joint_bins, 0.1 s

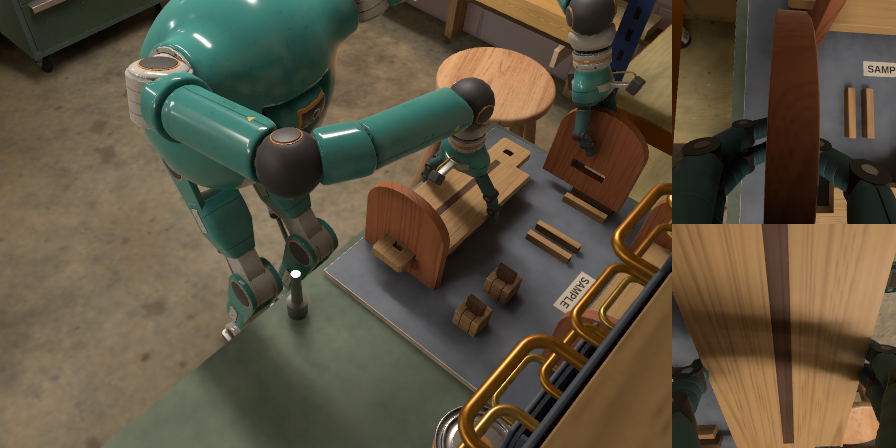R joints 125 32 -81 85 104 -78 -102, 482 97 923, 0 17 -98, -100 -3 0, 122, tips 0 -70 146, 12 69 147, -12 69 147. L joints 133 84 -98 98 -83 68 -47, 606 299 996, 39 -5 -92, 1 -100 6, 11, tips 0 14 144, 12 -14 147, -12 -14 146. Torso joints 390. Base. Camera 881 -626 1767, -45 46 -76, 70 71 2

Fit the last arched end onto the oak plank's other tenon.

128 128 128 128 128 128 128 216 128 128 128 128 128 128 128 128 128 130 138 130 144 127 132 133 0 128 128 128 128 128 128 128 128 128 128 128 128 128
